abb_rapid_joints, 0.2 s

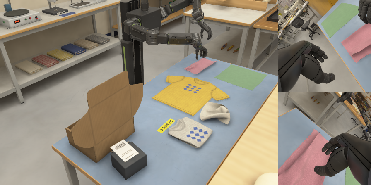R joints 91 22 -95 67 119 -59 -49, 596 -21 80, 0 0 -100, 10 99 0, 39, tips 13 13 104, 17 65 105, 3 65 105, -10 65 102, -23 67 91. L joints 127 50 -124 118 72 -60 73, 526 189 152, 0 0 -100, -100 0 0, 40, tips 13 -13 105, 17 -65 106, 3 -66 106, -11 -66 102, -23 -68 92. Torso joints 616. Base. Camera 1368 -1589 882, -56 63 -55, 76 65 -4
T_ROB_R: MoveAbsJ [90.7,22.5,-94.9,66.6,119.3,-58.6,-48.7], vmax, fine, tool0;
T_ROB_R: g_MoveTo 39.2;
T_ROB_R: Set_thumb [12.8,13.5,104.3];
T_ROB_R: Set_index [17.4,65.4,105.4];
T_ROB_R: Set_middle [3.4,65.2,105.2];
T_ROB_R: Set_ring [-10.5,65.4,102.2];
T_ROB_R: Set_little [-23.1,67.4,91.5];
T_ROB_L: MoveAbsJ [126.8,49.9,-124.3,117.8,71.9,-60.0,72.9], vmax, fine, tool0;
T_ROB_L: g_MoveTo 39.5;
T_ROB_L: Set_thumb [12.5,-13.3,104.6];
T_ROB_L: Set_index [17.5,-65.3,105.5];
T_ROB_L: Set_middle [3.0,-65.6,105.7];
T_ROB_L: Set_ring [-10.7,-65.9,102.3];
T_ROB_L: Set_little [-22.8,-67.8,92.1];
Set_torso [615.8];
Set_base [0.0,0.0,0.0];

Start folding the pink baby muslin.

T_ROB_R: MoveAbsJ [89.2,21.8,-94.9,65.6,118.7,-57.7,-49.5], vmax, fine, tool0;
T_ROB_R: g_MoveTo 39.0;
T_ROB_R: Set_thumb [13.0,13.6,104.3];
T_ROB_R: Set_ring [-10.5,65.5,102.2];
T_ROB_R: Set_little [-23.1,67.6,91.5];
T_ROB_L: Set_thumb [12.6,-13.3,104.6];
T_ROB_L: Set_index [17.4,-65.4,105.5];
T_ROB_L: Set_ring [-10.6,-65.4,102.3];
T_ROB_L: Set_little [-22.8,-68.0,92.1];
Set_base [0.0,-0.1,0.0];
